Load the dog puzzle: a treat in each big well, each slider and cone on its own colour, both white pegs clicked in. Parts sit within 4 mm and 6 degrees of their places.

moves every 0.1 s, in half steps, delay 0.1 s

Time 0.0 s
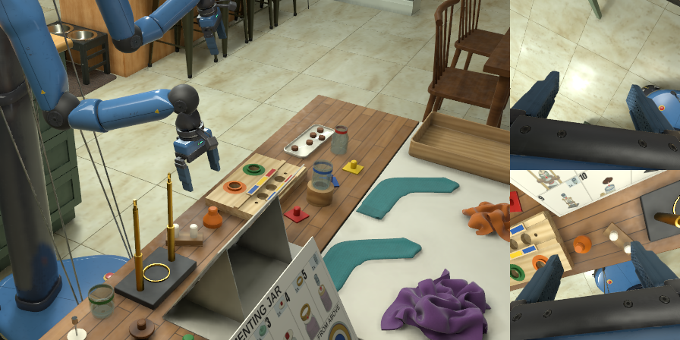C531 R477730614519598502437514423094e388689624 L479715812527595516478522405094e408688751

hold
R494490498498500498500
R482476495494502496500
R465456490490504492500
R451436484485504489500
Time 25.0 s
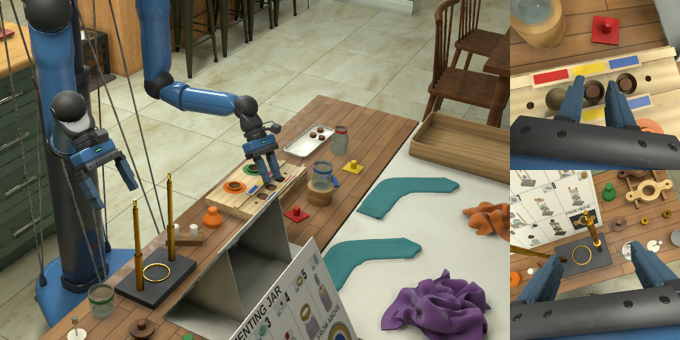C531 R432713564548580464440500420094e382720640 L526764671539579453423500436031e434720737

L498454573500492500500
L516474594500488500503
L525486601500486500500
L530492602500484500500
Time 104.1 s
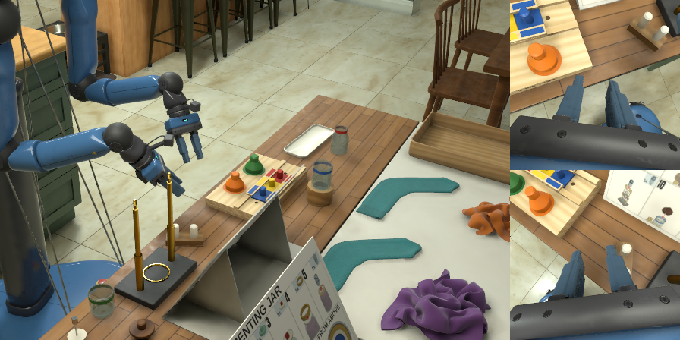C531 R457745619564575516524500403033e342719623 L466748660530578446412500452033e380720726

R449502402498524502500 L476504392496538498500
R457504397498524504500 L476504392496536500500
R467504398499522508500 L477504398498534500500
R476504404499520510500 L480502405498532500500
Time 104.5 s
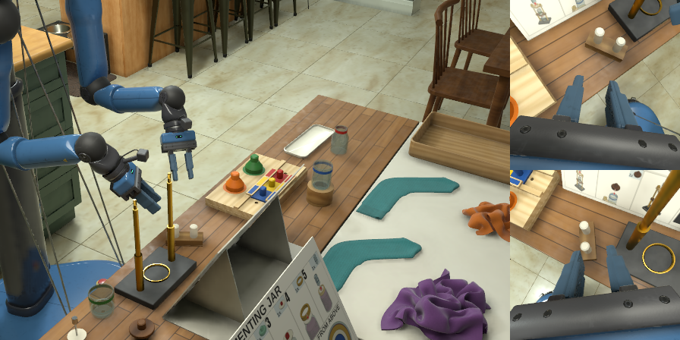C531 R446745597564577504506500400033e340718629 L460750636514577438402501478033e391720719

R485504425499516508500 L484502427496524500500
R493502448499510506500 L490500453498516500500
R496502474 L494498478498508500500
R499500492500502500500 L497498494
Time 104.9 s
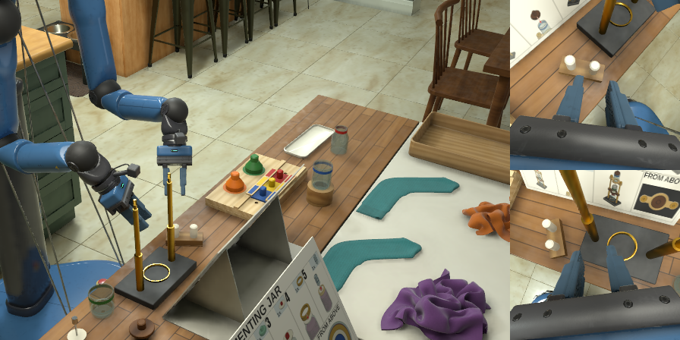C531 R444745583560580498497500400033e345719628 L458750623505577436400500493033e396719713

hold
L500500502500500500500
R500500500
L502500500
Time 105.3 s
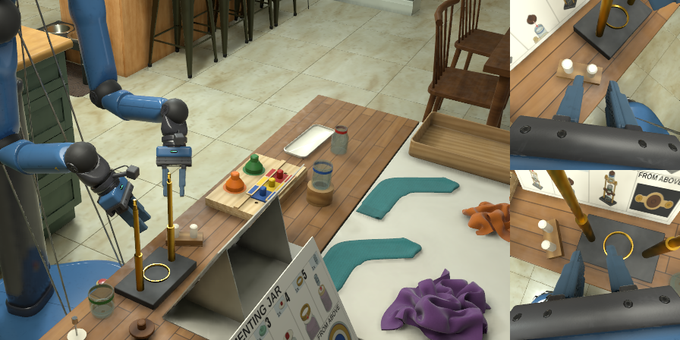C531 R444745582560580498496500400033e345719628 L457750622504576436400500494033e396719713

hold
R500500500 L504500502
hold
hold
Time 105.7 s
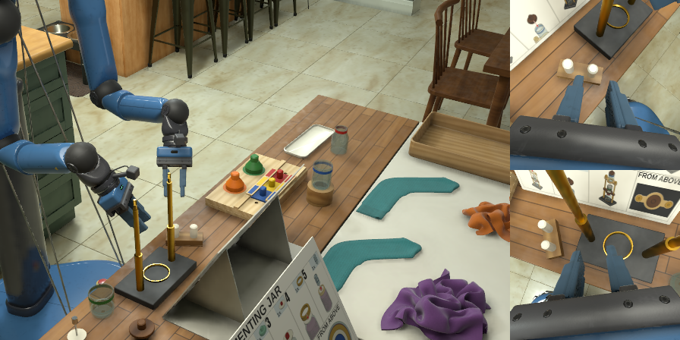C531 R444745582560580498496500400033e345719628 L458750622504576436400500494033e397719713

hold
L501508490
L502522480
L503536468
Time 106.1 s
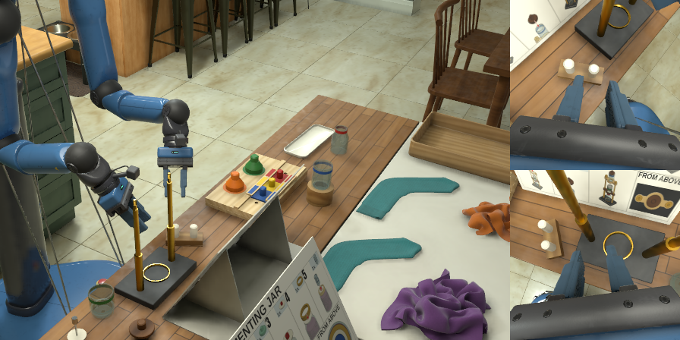C531 R444745582560580498496500400033e345719628 L458752621504576436400500494033e398719712

L502546456
L502550452
L502548456
R500500500 L503536470
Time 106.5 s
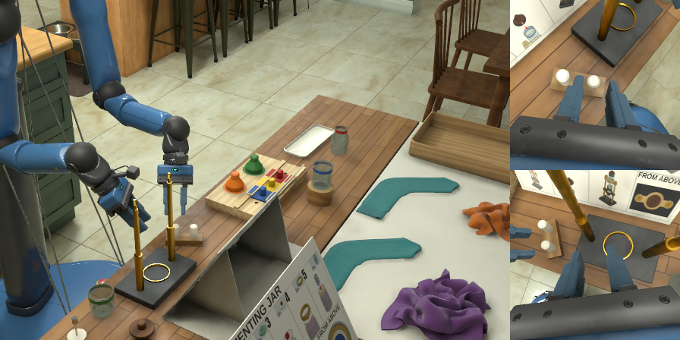C531 R444745582560580498496500400033e345719628 L459761613504577436400500495033e400717707

R500500500 L501524484
L499514494
L500506500500500500467
L500502500
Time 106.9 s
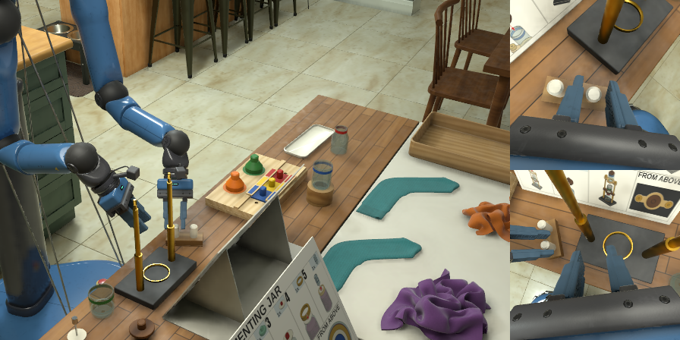C531 R444745582560580498496500400033e345719628 L459767608504576436400500494033e402716704

L500502500
hold
hold
hold
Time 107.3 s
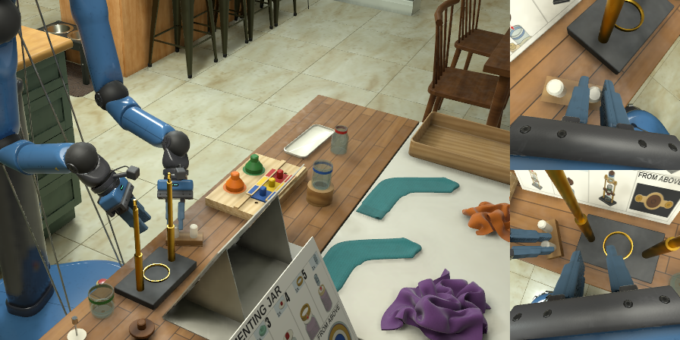C531 R444745582560580498496500400033e345719628 L459767608504576436400500494019e403716704

hold
hold
L498500502
hold
L498500500
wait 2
L498484500
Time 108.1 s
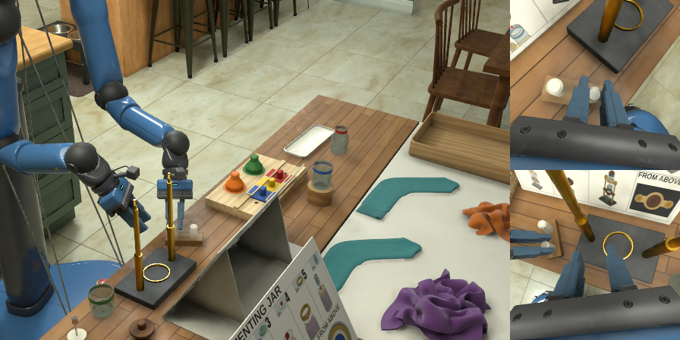C531 R444745582560580498496500400033e345719628 L459767608504576436400500494019e402716704

L500466502
L505448510500498500500
L512436523500494500500
L524434546500486500500
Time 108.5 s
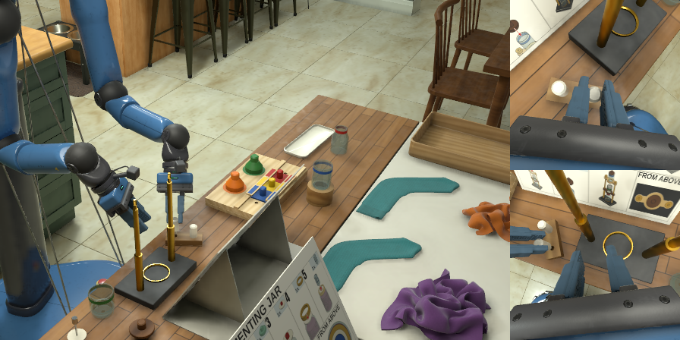C531 R444745582560580498496500400033e345719628 L459761609504577436400500494019e402717705

L536436569500482500500
L543438581500480500500
L547442582500478500500
L554452584500478500500
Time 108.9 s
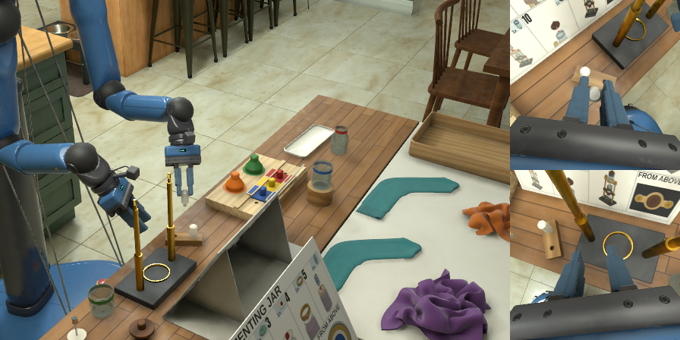C531 R444745582560580498496500400033e345719628 L466746623512576437402500481019e400718711

L561462583500480500500
L568472584502480500500
L572480584502480500500
L573486582500482500500
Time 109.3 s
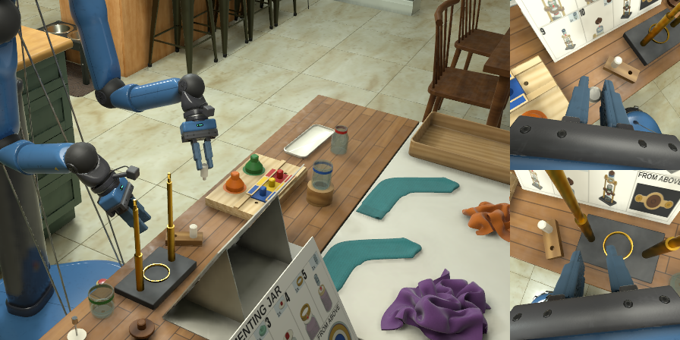C531 R444745582560580498496500400033e345719628 L479737642522576439406500466019e401718715

L577492582500482500500
L577496582502482500500
L579498581502482500500
L579504579500482500500
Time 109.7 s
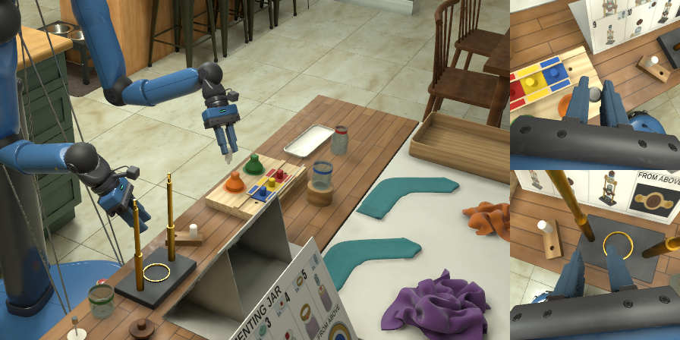C531 R444745582560580498496500400033e345719628 L496735660530577443412500453019e407717717

L579508577500482498500
L581516573502482498500
L582528567502480500500
L583542559500480500500
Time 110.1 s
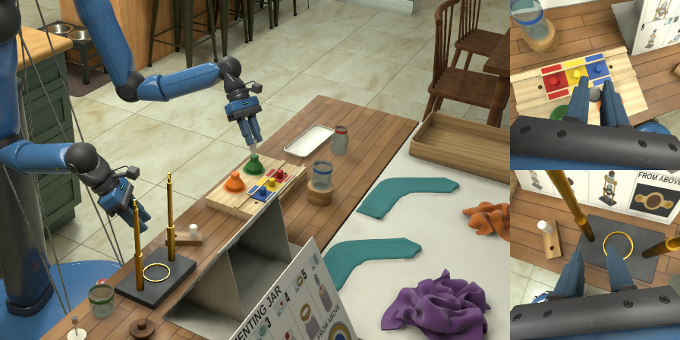C531 R444745582560580498496500400033e345719628 L514737677538576448419500442019e416714719

L581554549500480498500
L574564538502480498500
L562566525502482500500
L545554512500488500500
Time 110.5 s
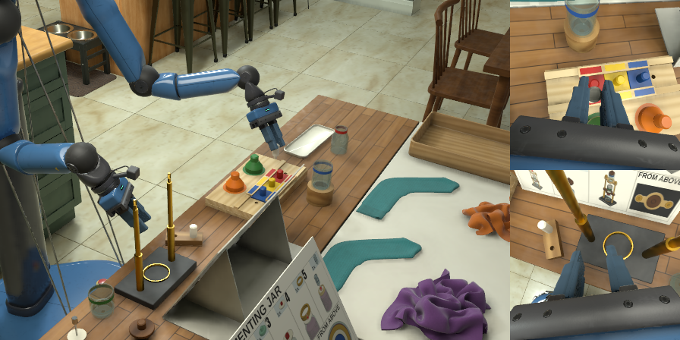C531 R444745582560580498496500400033e345719628 L532749688545577454428500430019e426710721

L529538506500492498500
L512518501
L502506498
hold
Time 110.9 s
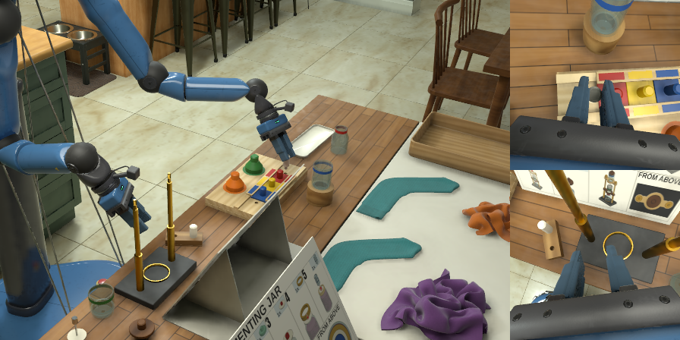C531 R444745582560580498496500400033e345719628 L539758690548576457433500426019e431707721

hold
hold
hold
L500510500
L498522500
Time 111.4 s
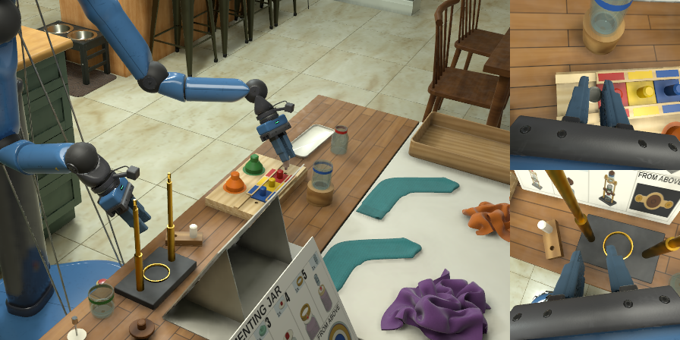C531 R444745582560580498496500400033e345719628 L539758690548576457433500426019e431707721

L498522500500498500500
L500518500
L500518500
L498524500
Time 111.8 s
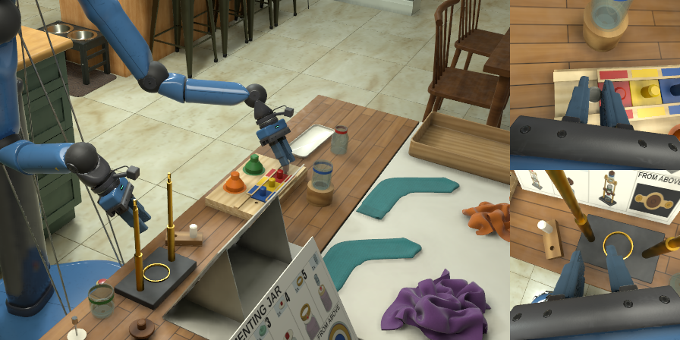C531 R444745582560580498496500400033e345719628 L539763690549576457434500425019e432707721

L498528500
L498526502
L498526502
hold
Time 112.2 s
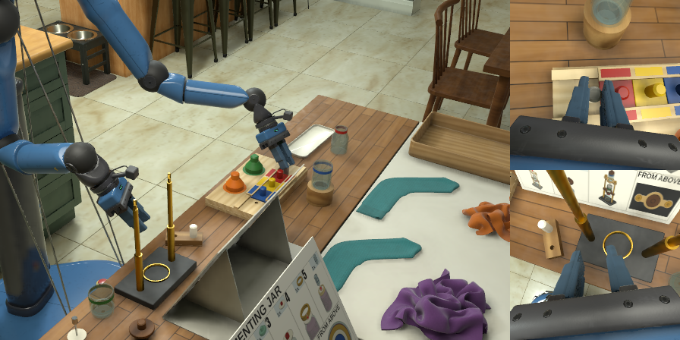C531 R443745582560580498496500400033e345719628 L539765690549576457434501425019e432706721

hold
L498514500
L498508500
L498502500
L498498500
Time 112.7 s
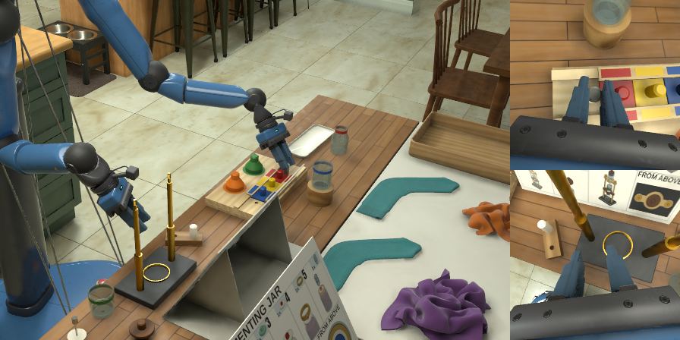C531 R444745582560580498496500400033e345719628 L539765690549576457434500425019e432707721

L498496500
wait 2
L498496502500500500510
L498496502500500500508
hold
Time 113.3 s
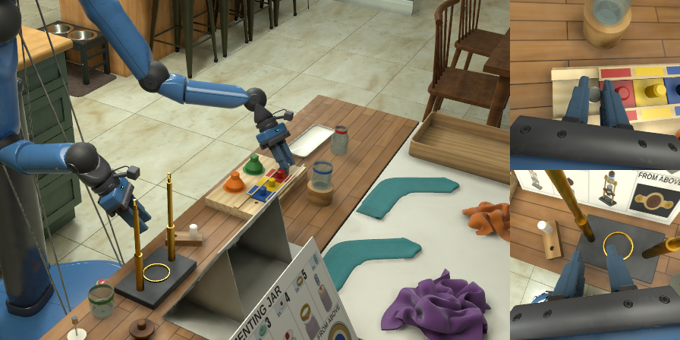C531 R444745582560580498496500400033e345719628 L539765690549576457434500425019e432707721

hold
hold
hold
hold
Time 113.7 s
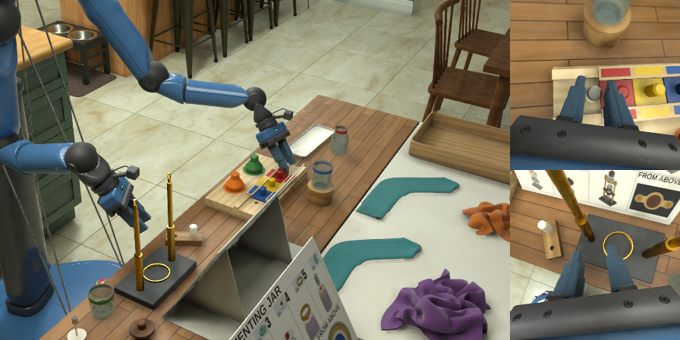C531 R444745582560580498496500400033e345719628 L539765690549576457434500425027e432707721

hold
hold
R493496515500496500500 L493484507
R487492533500490500500 L483466514
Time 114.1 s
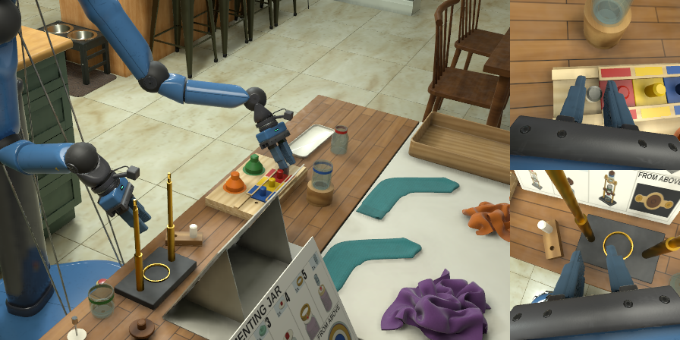C531 R443745583560580498497500400033e344719628 L539763691548576457434500425027e431707721

R487488557500484498500 L470446523
R495490577500478496500 L460428530500496502500
R525500578500476496500 L447426537502490504500
R554512568502476498500 L435434540502484504500
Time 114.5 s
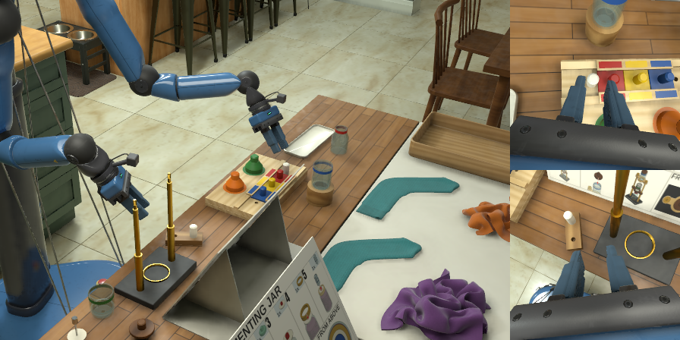C531 R444744598561579507512500401033e339718629 L530749697549577460436500423027e421712723

R569524550502478498500 L425456543502482504500
R569530534502482498500 L418480545502482504500
R554524519500488498500 L416500548500482504500
R535514511500492498500 L420512545500482504500
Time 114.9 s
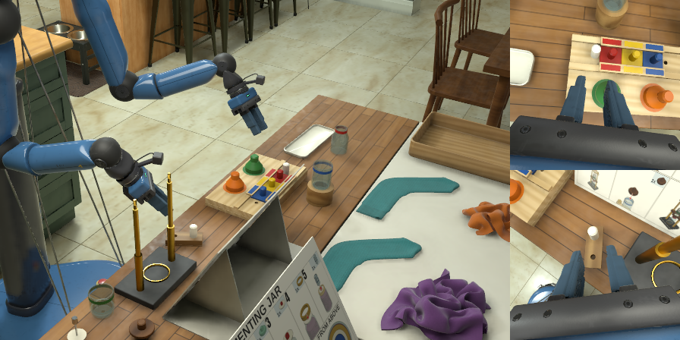C531 R458749607561578516525500403033e348720623 L512743707553579468448500415027e404718724

R517506507 L439514535502484502500
L460510524502490502500
L481506510500496502500
L496504502
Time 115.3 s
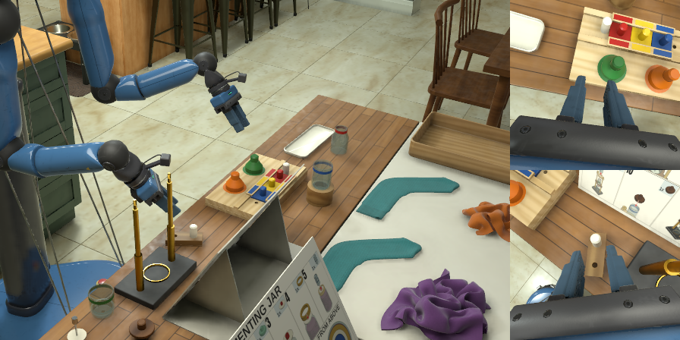C531 R460750608561577517527500404033e350720622 L502745713554580473455500411027e395720725

hold
hold
R508510501
R518522504
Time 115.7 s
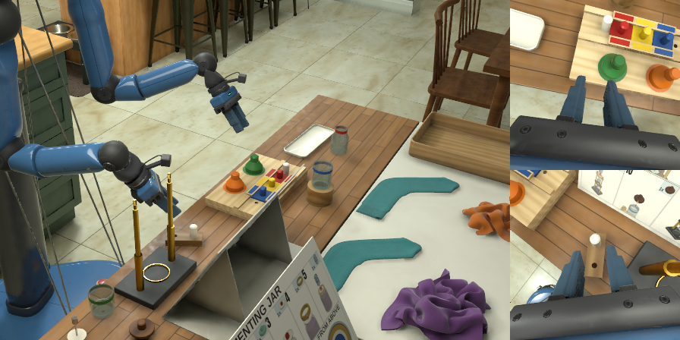C531 R461751608561578517527500404033e350720622 L503745713554580473455500411027e394720725

R531536509
R543546512
R547550512
R543546512
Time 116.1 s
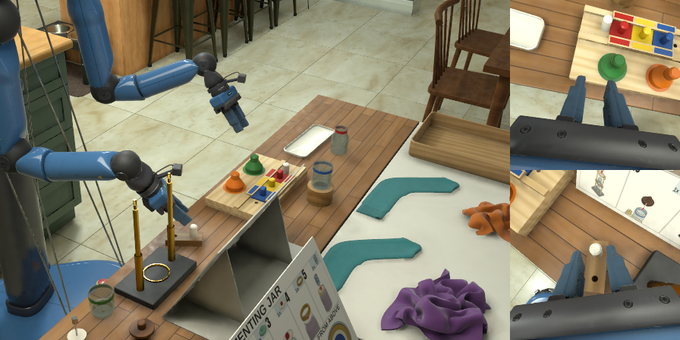C531 R469761610561578517527500404033e356720620 L503745713554580473455500411027e394720725

R529536510
R514526505
R504514502
R500506500500500500467
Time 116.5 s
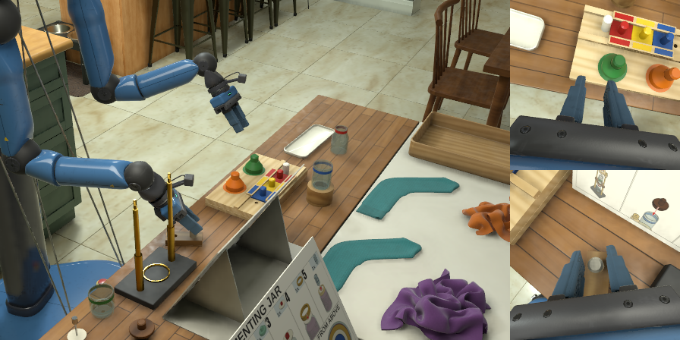C531 R474767611561578517527500404033e360720619 L503745713554580473455500411027e394720725

hold
R500502500
hold
hold
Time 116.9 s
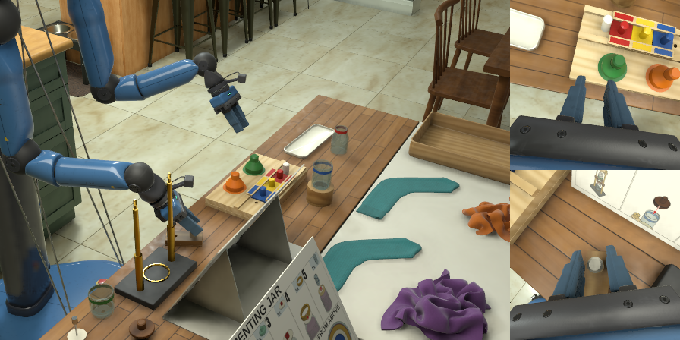C531 R474768611561578517527500404020e360720619 L503745713554580473455500411027e394720725

hold
hold
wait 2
R500484500
R500468500
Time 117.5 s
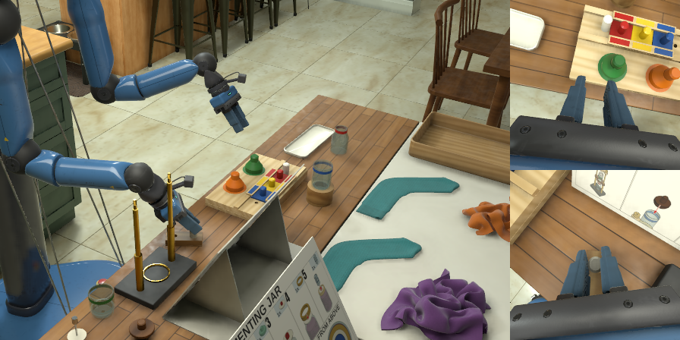C531 R474768611561578517527500404019e360720619 L503745713554580473455500411027e394720725

R504454504
R513444513
R535446533500498500500
R559454551500494500500
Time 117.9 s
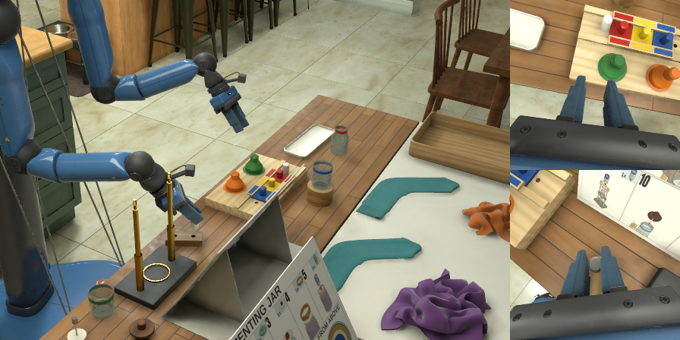C531 R475758613561578517527500404019e361720619 L502745713554580473455500411027e394720725

R572470562500492500500
R576486566502490500500
R576496566502490498500
R576500566500490498500
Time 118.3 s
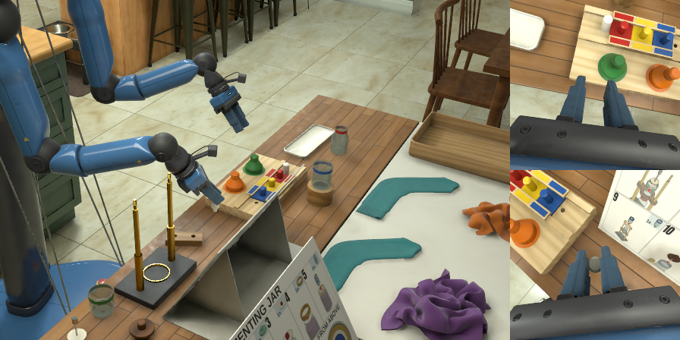C531 R490752626560578520532500405019e376718618 L503745713554580473455500411027e394720725

R574506568500490498500
R572512568500490500500
R566520563500490500500
R555526557500492500500
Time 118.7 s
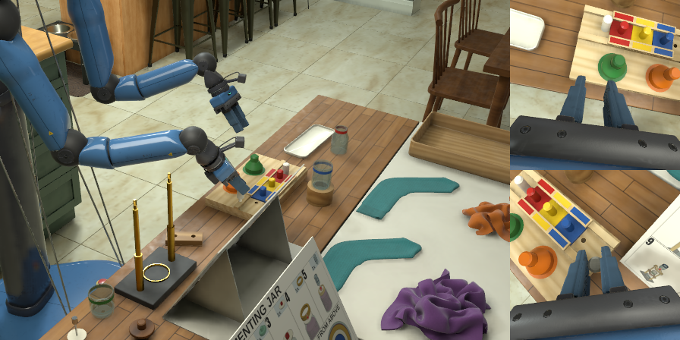C531 R507753641558577525540500408019e393713622 L502745713554580473455500411027e394720725

R540524543500496500500
R524516526500498500500
R509508511500498500500
hold
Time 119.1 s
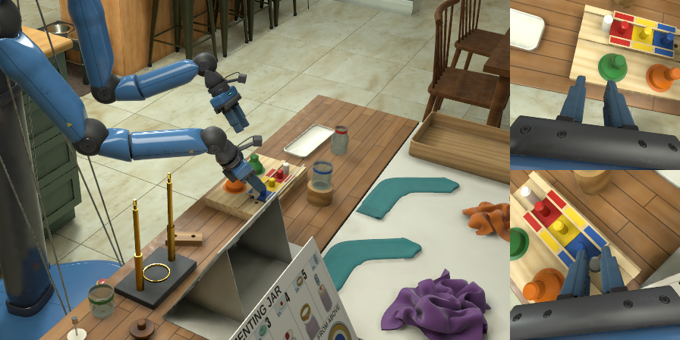C531 R517758651557578527543500410019e404707625 L503745713554580473455500411027e394720725

hold
hold
R502512500
R502522502
